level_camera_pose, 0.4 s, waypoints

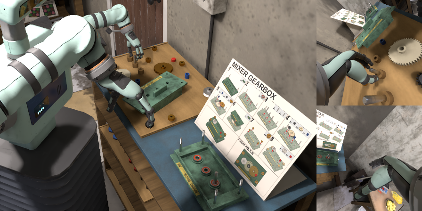R -64 536 591, 0 100 0, 93 0 -37, 81, tips 13 -10 103, 18 89 104, 3 90 105. L -113 941 1446, 0 100 0, -74 0 67, 30, tips 13 -18 105, 20 -61 105, 5 -60 105. Base. Camera 1848, 0 65 76, 100 0 0
R484634398500600500593500463081t500500500i500500500m500500500 L472735612500600500426500567030t500500500i500500500m500500500 B500500500

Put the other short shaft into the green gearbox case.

L472740611500600500426500567030t500501500
